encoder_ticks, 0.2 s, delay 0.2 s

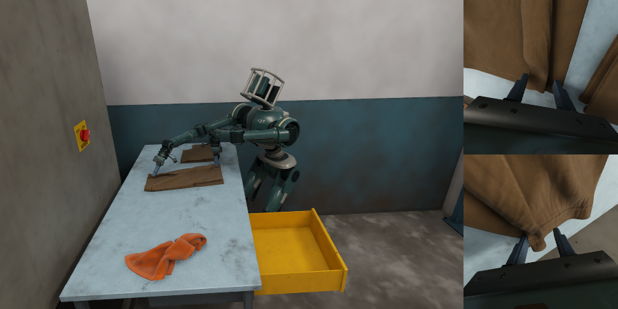R joints 66 32 -62 57 -118 51 -128, 720 -261 833, 62 18 -76, 35 81 47, 50. L joints 92 -22 -103 78 91 -88 72, 319 -162 831, 10 18 -98, -47 -86 -20, 50. Torso joints 322. Base. Camera 1275 1334 1686, -54 -74 -41, -81 59 -1
2799,2417,1344,2697,709,2623,589,50,3090,1794,877,2939,3078,1047,2865,50,322,0,0,2048

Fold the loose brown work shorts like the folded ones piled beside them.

2790,2457,1347,2733,720,2634,583,50,3076,1789,901,2933,3078,1072,2866,50,322,0,0,2048
